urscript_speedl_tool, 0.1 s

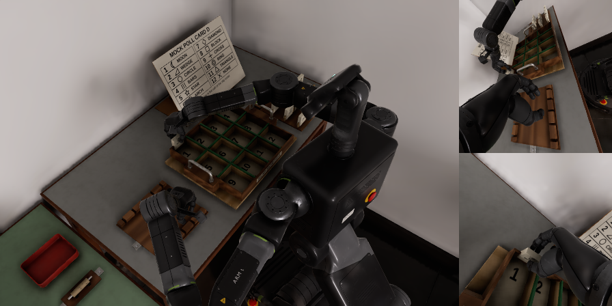R -195 1066 959, 2 100 0, -81 2 59, 23, tips 15 27 124, 23 66 125, 7 66 126, -10 41 63, -21 39 57. L -125 985 578, 0 100 0, -28 0 -96, 30, tips 15 -25 124, 24 -70 125, 7 -69 125, -10 -41 66, -22 -39 60. Base. Camera 1150, 0 77 64, 100 -1 0

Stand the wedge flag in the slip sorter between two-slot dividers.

speedl(in_tool([-0.054, -0.038, -0.158, 0.00, 0.00, 0.00]), a=5) # right
rq_move(182) # right
set_thumb([0.000, 0.000, 0.000]) # right
set_index([0.000, 0.000, 0.000]) # right
set_middle([0.000, 0.000, 0.000]) # right
set_ring([0.000, 0.000, 0.000]) # right
set_little([0.000, 0.000, 0.000]) # right
speedl(in_tool([0.000, 0.000, 0.000, 0.00, 0.00, 0.00]), a=5) # left
rq_move(175) # left
set_thumb([0.000, 0.000, 0.000]) # left
set_index([0.000, 0.000, 0.000]) # left
set_middle([0.000, 0.000, 0.000]) # left
set_ring([0.000, 0.000, 0.000]) # left
set_little([0.000, 0.000, 0.000]) # left
set_base([0.000, 0.000, 0.00])
